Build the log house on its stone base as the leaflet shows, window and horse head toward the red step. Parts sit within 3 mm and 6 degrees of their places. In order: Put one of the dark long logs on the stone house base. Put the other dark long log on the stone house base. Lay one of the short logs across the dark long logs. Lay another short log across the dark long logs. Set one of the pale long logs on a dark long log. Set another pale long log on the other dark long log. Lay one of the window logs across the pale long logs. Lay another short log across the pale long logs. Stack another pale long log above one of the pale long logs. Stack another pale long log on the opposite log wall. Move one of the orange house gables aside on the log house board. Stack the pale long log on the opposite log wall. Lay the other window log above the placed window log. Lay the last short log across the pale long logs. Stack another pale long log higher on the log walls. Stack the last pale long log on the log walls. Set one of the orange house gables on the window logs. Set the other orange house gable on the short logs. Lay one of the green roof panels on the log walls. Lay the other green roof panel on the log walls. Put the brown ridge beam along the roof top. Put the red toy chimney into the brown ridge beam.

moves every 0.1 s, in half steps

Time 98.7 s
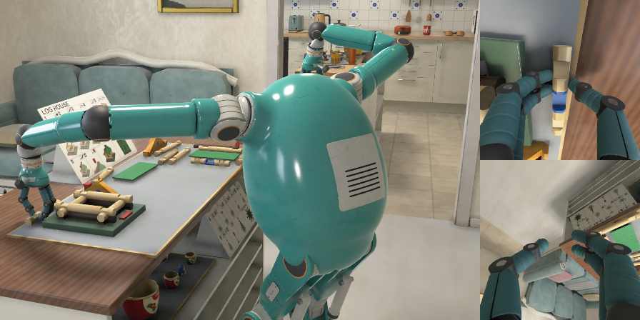C518 R566596776494595530420513442032t500475645i512524647m488524647e639556737 L348661627500600499403500526019t500520646i512483647m488483648e410583591

Lt500492497i500504498m500506497
Lt500488496i500506497m500509497
Lt500488495i500507497
L500498500t500489496i500508497m500509497
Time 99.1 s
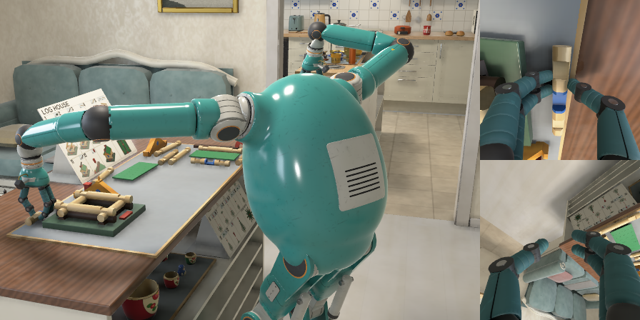C518 R566596776494595530420513442032t500475645i512524647m488524647e639556737 L348661627500600499403500526017t500518645i512483646m488483647e410583591

L500488500
L500476500
L505458498
L512444497
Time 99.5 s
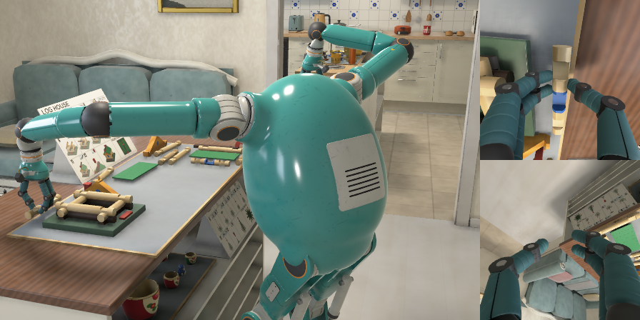C518 R566596776494595530420513442032t500475645i512524647m488524647e639556737 L349654627499600499403500526017t500518645i512483646m488483647e411580589

L529430494
L549422490
L570428485
L581438484501502498500
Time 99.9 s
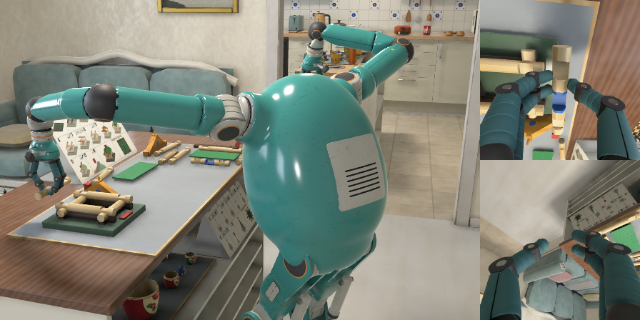C518 R566596776494595530420513442032t500475645i512524647m488524647e639556737 L361639625499600499404499526017t500518645i512483646m488483647e416567580

L591452482
L595462482501502498500
L599476479
L601484480501502498500
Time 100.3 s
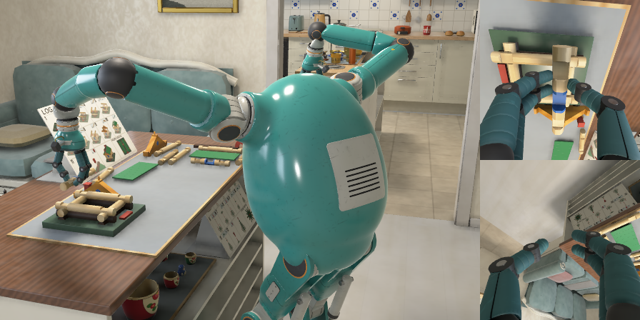C518 R566596776494595530420513442032t500475645i512524647m488524647e639556737 L382631621499600499404499528017t500518645i512483646m488483647e428551570

L603498481e558446468
L597510483e553458472
L581524484502502496500
L562536488
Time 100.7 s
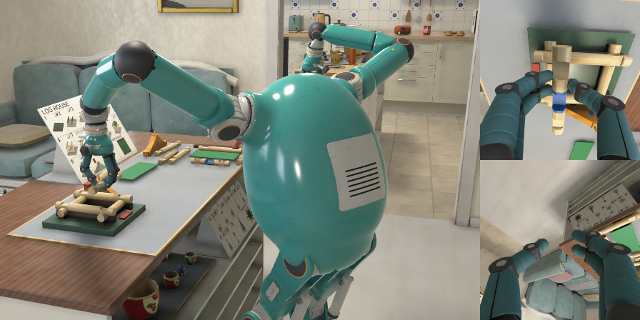C518 R566596776494595530420513442032t500475645i512524647m488524647e639556737 L401634617500600500404500529017t500518645i512483646m488483647e440541565

L535536492
L517532497
L506520501
hold
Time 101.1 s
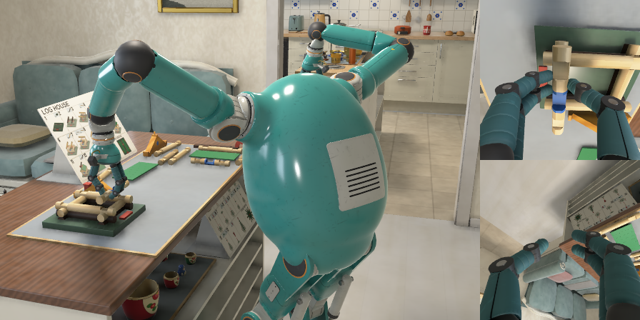C518 R566596776494595530420513442032t500475645i512524647m488524647e639556737 L405640617500600500404500529017t500518645i512483646m488483647e440540565

hold
hold
L499510497501500498500
L498522495501500494500
L497526496
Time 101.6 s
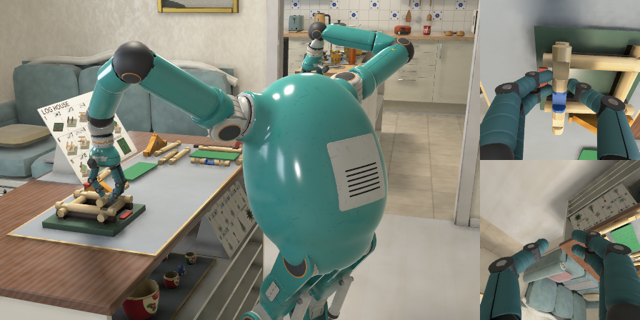C518 R566596776494595530420513442032t500475645i512524647m488524647e639556737 L404642616502600500404502529017t500518645i512483646m488483647e438541565

L498522499
L500516500
L500512500
L500510500501502498500
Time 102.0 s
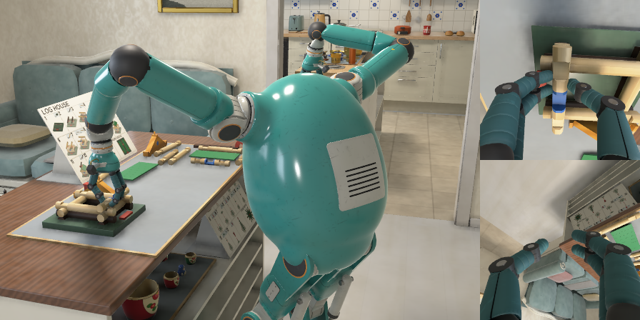C518 R566596776494595530420513442032t500475645i512524647m488524647e639556737 L404646616503600500404503529017t500518645i512484646m488483647e436543566

L501510498
L499508497500500500500
hold
hold
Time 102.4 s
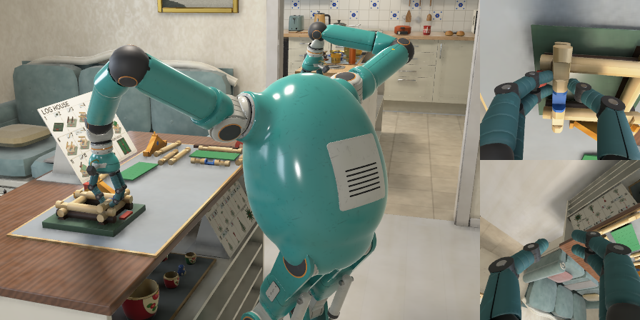C518 R566596776494595530420513442032t500475645i512524647m488524647e639556737 L404646616504600500404503529017t500518645i512484645m488484647e436543566

L499502497i500506499m500510496
L499496497
L501482498
L501470498
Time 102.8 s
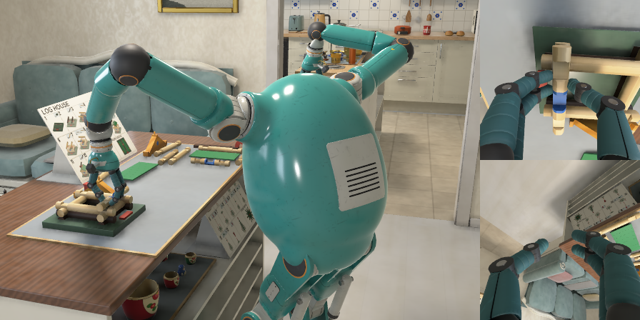C518 R566596776494595530420513442032t500475645i512524647m488524647e639556737 L404644616504600500404503529017t500518645i512483646m488484647e437542566

L500468500
L499476502
L499488502
L500496500
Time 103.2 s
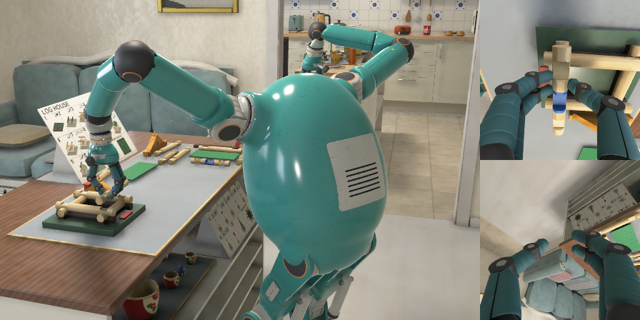C518 R566596776494595530420513442032t500475645i512524647m488524647e639556737 L404640616503600500404503529017t500518645i512483646m488484647e439541565

hold
hold
L500514500499502502500
L503526499501502503500
L503528499501502503500
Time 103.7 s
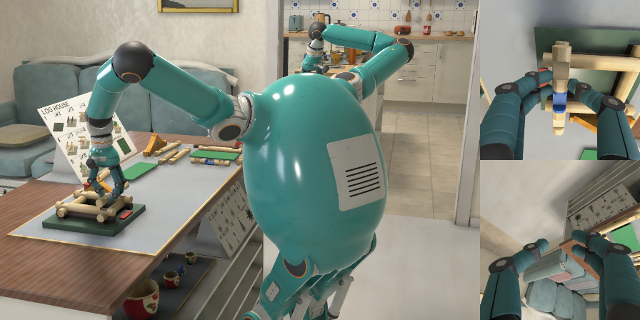C518 R566596776494595530420513442032t500475645i512524647m488524647e639556737 L405642616502600501405502530017t500518645i512483646m488484647e439541566

L503524499501502503500
L500520500
L500514500
L499510497
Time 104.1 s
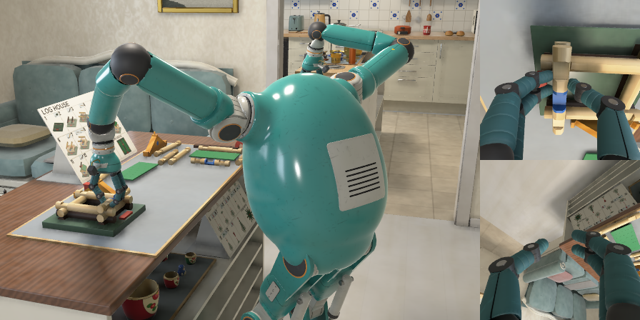C518 R566596776494595530420513442032t500475645i512524647m488524647e639556737 L405646616501600501405501531017t500518645i512483646m488484647e437542566

L499510497
hold
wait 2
L500504496
L500496496
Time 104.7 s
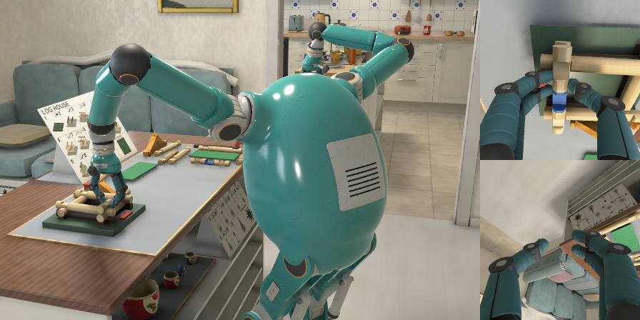C518 R566596776494595530420513442032t500475645i512524647m488524647e639556737 L405646616501600501405501531017t500518645i512484646m488484646e437542567

L500484496e509498491
L499470497
L500468500t500491497i500506499m500508497
L500478500t500490497
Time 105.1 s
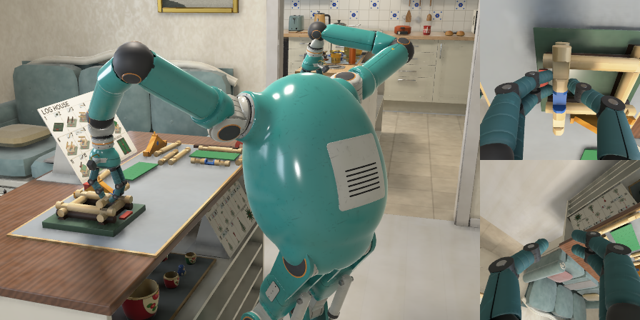C518 R566596776494595530420513442032t500475645i512524647m488524647e639556737 L405642616501600501405501531017t500518645i512483646m488484647e439541565

L500488500
Lt500490496i500507498m500509497
hold
hold
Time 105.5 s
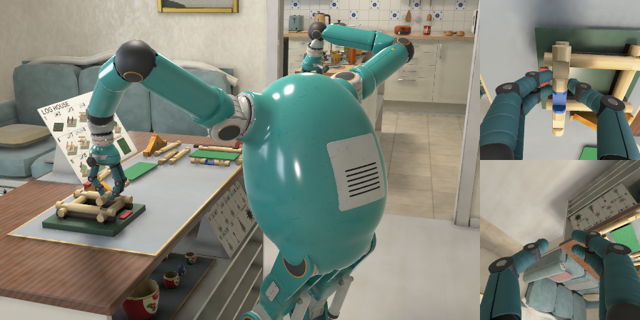C518 R566596776494595530420513442032t500475645i512524647m488524647e639556737 L405640616501600501405501531017t500518645i512483647m488484647e440540564

L499512502497500501500t500489496
L499524502
L500526500497500501500
L500522500
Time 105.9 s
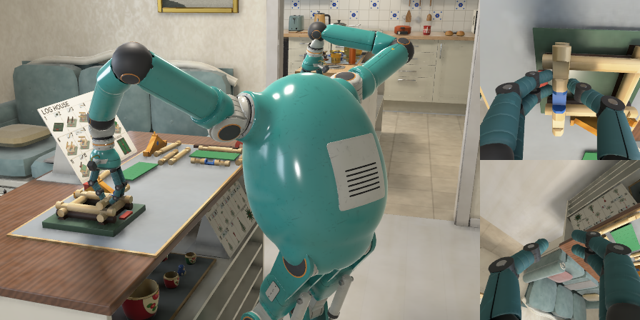C518 R566596776494595530420513442032t500475645i512524647m488524647e639556737 L405644616501600499405501531017t500518645i512483647m488484647e438542566

L500518500
L498514499
L498512499
L498512499
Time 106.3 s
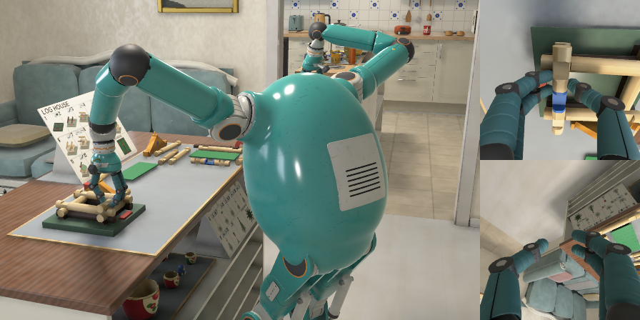C518 R566596776494595530420513442032t500475645i512524647m488524647e639556737 L405646616500600499405501531017t500518645i512484646m488484647e436543566

hold
hold
L500504496
L500498496500502500500
L500484496
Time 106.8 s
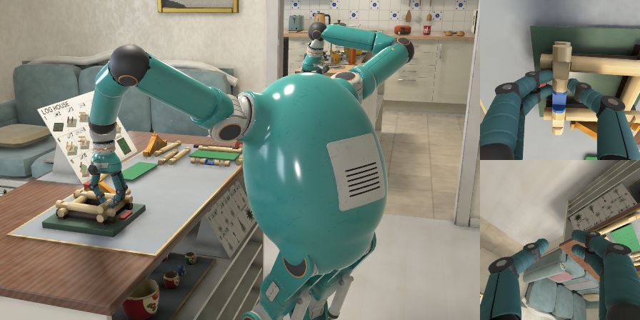C518 R566596776494595530420513442032t500475645i512524647m488524647e639556737 L405646616501600499405501531017t500518645i512483646m488484647e436543566

L499470497
L500468500
L500476500
hold
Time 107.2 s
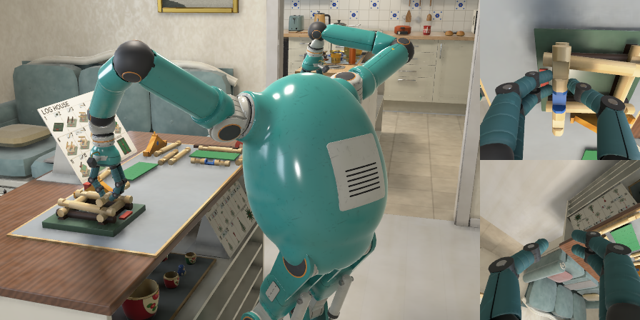C518 R566596776494595530420513442032t500475645i512524647m488524647e639556737 L405641616500600499405501532017t500518645i512483647m488484647e439540565

hold
L500500500
hold
L500500500
L500510500501498498500
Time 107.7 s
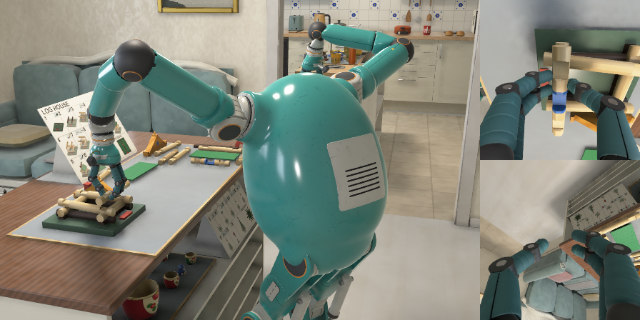C518 R566596776494595530420513442032t500475645i512524647m488524647e639556737 L405640616501600499405501532017t500518645i512483647m488484647e440540565

L500522500
L500526500
L500522500
L500518500
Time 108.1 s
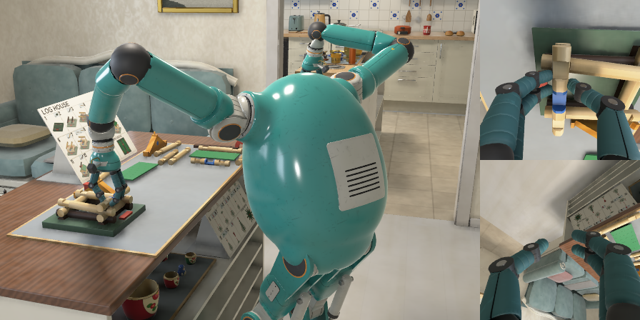C518 R566596776494595530420513442032t500475645i512524647m488524647e639556737 L405645616501600499405502531017t500518645i512483647m488484647e437542566

L500514500
L500510500
L499510497
hold
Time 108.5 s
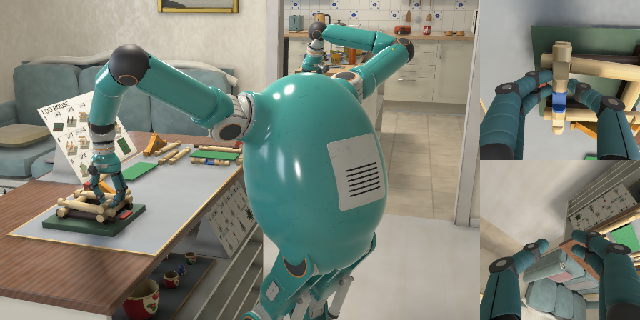C518 R566596776494595530420513442032t500475645i512524647m488524647e639556737 L405647616501600499405501531017t500518645i512483646m488484647e436543567

hold
hold
L499502497
L499496497
L499482497
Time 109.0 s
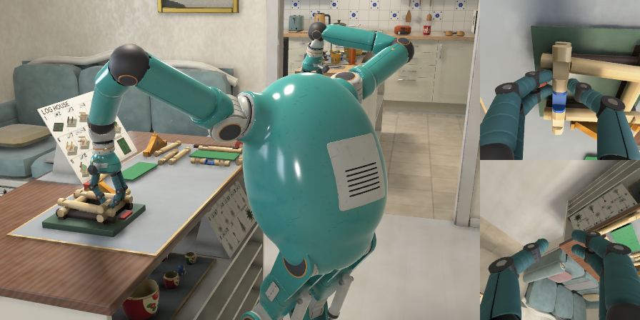C518 R566596776494595530420513442032t500475645i512524647m488524647e639556737 L405646616502600499405502531017t500518645i512483646m488484647e436543567

L499470497
L501468498t500491497m500509497
L502476501e511498492
L502488501
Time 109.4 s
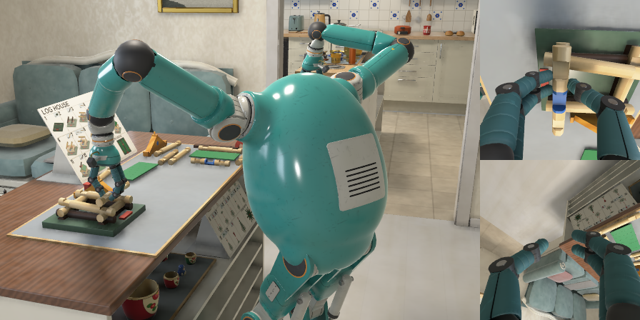C518 R566596776494595530420513442032t500475645i512524647m488524647e639556737 L405640616501600499405501531017t500518645i512483647m488484647e440540565

hold
hold
Lt500490496
L500502500
L497512501
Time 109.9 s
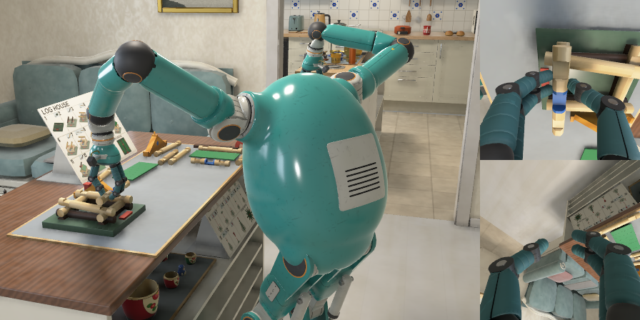C518 R566596776494595530420513442032t500475645i512524647m488524647e639556737 L405640616501600499405501531017t500518645i512483647m488484647e440541565

L497524501
L497526501
L500522500
L500518500
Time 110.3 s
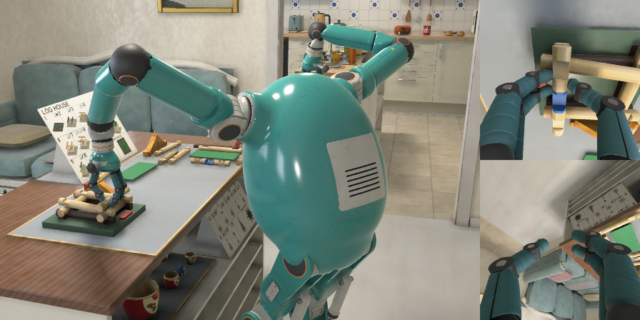C518 R566596776494595530420513442032t500475645i512524647m488524647e639556737 L404645616501600499405502531017t500518645i512483647m488484647e437542566

L503514499
L501510498
L499510497
hold
hold
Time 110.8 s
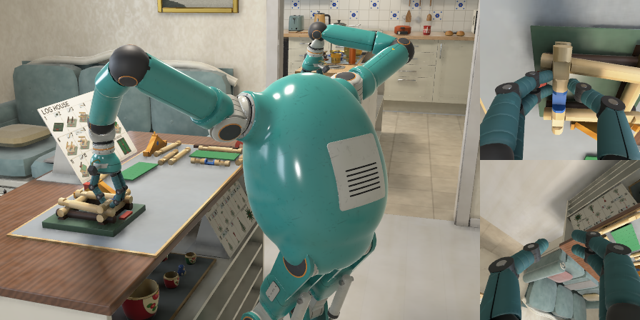C518 R566596776494595530420513442032t500475645i512524647m488524647e639556737 L405647616501600499405502531017t500518645i512484646m488484647e436543566

L499502497
L499496497
L499482497
L499470497
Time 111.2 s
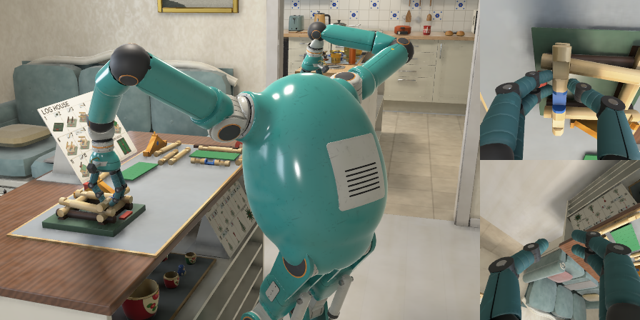C518 R566596776494595530420513442032t500475645i512524647m488524647e639556737 L404644616501600499405502531017t500518645i512483647m488484647e437542566

L501470498
L500476500
hold
L499496502
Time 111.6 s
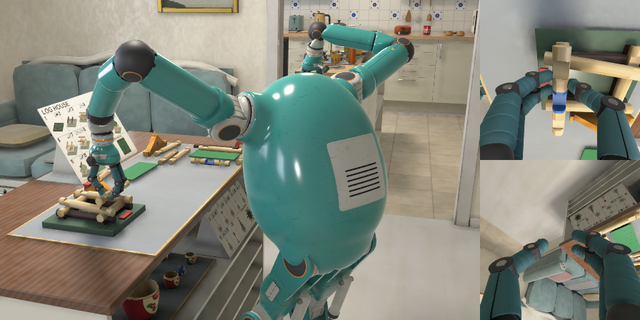C518 R566596776494595530420513442032t500475645i512524647m488524647e639556737 L405640616501600499405502531017t500518645i512483647m488484647e440540565

hold
hold
L512488494501500498500
L524478487t500489496i500508497
L547488476
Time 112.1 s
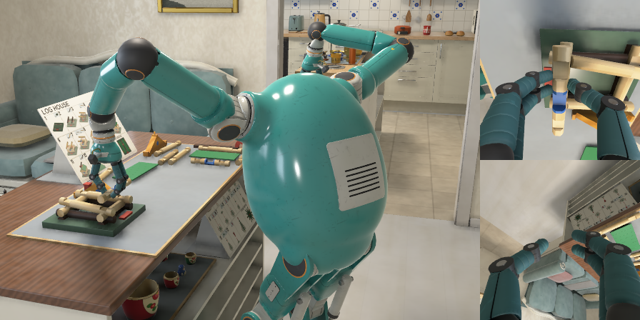C518 R566596776494595530420513442032t500475645i512524647m488524647e639556737 L407638615502600500405502531017t500518645i512483647m488484647e443538564

L567510468501498498500e545476484
L576532461502498496500
L576546461504500497500
L567550468
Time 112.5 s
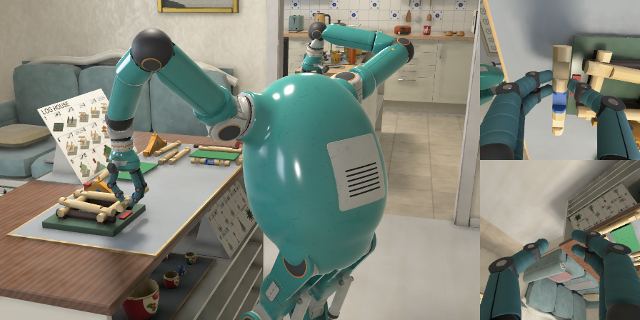C518 R566596776494595530420513442032t500475645i512524647m488524647e639556737 L422643607503600501405503530017t500518645i512483646m488484647e451533562

L552548476501500498500e495478529
L529532485501498498500e480464564
L512520494e474456590
L504516500e473468584
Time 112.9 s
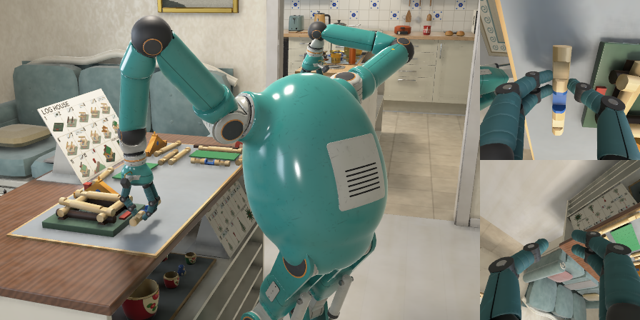C518 R566596776494595530420513442032t500475645i512524647m488524647e639556737 L430651604504600502405503530017t500518645i512483646m488484647e448526574

L505516498e476484564
L504512497e484492539
Le491498518
hold
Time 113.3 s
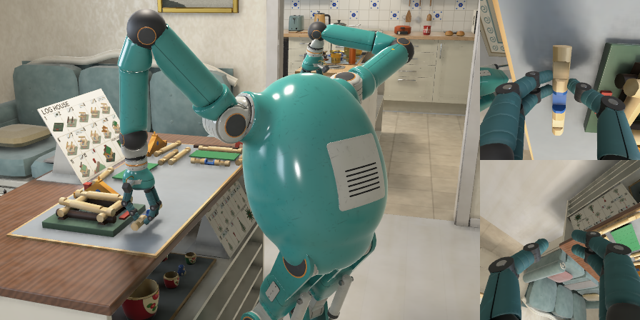C518 R566596776494595530420513442032t500475645i512524647m488524647e639556737 L431653603504600502405503530017t500518645i512483646m488484647e444524584

hold
L500512500
L499526502
L498530504
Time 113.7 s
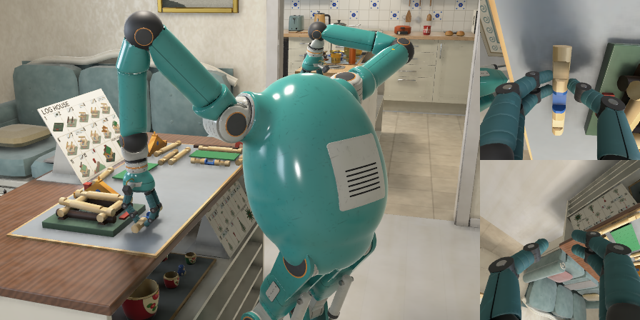C518 R566596776494595530420513442032t500475645i512524647m488524647e639556737 L430656604504600502405503530017t500518645i512483646m488484647e441526586

L500526504e470516530
L503520504e479514516
L502512501e487510505
Le496504500
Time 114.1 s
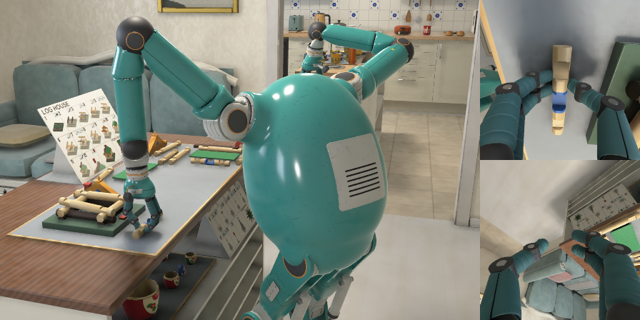C518 R566596776494595530420513442032t500475645i512524647m488524647e639556737 L431660604504600502405503530017t500518645i512484646m488484647e436529590

hold
hold
Lt500495499i500504499m500505499
Lt500499500i500501500m500501500
